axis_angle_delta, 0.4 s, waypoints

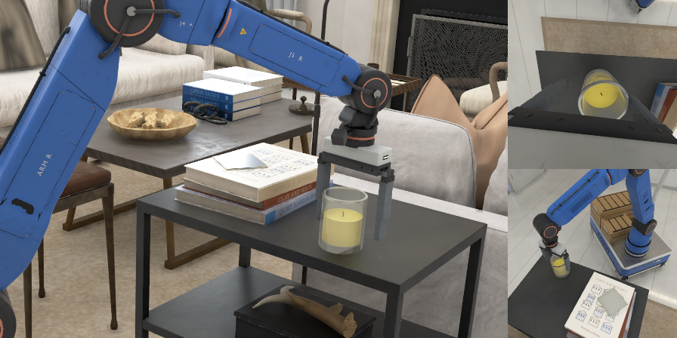R 449 -772 688, 1 0 -100, 77 64 1, 128. Camera -1066 -312 1278, 94 -16 -30, -15 -99 5

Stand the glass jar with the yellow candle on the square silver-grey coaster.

position: 3.6 1.6 -0.4; rotation: -0.75 0.66 -0.05 0.7
